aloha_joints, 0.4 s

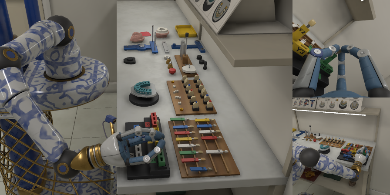R joints 111 82 45 84 71 70 -90, 370 -510 101, 95 -5 32, -18 -89 41, 7, tips 0 -13 147, 7 4 145, -11 7 147. Torso joints 454. Base. Camera 285 -1126 596, 8 85 -52, 100 -8 0
[1.944, 1.438, 0.784, 1.462, 1.248, 1.214, -1.564, 0.05, 0.000, -0.013, 0.147, 0.007, 0.004, 0.145, -0.011, 0.007, 0.147, 0.454, 0.000, 0.000, 0.000]

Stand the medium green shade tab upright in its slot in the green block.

[1.943, 1.445, 0.781, 1.456, 1.245, 1.216, -1.566, 0.10, 0.000, -0.017, 0.147, 0.012, 0.007, 0.145, -0.015, 0.008, 0.147, 0.454, 0.000, 0.000, 0.000]
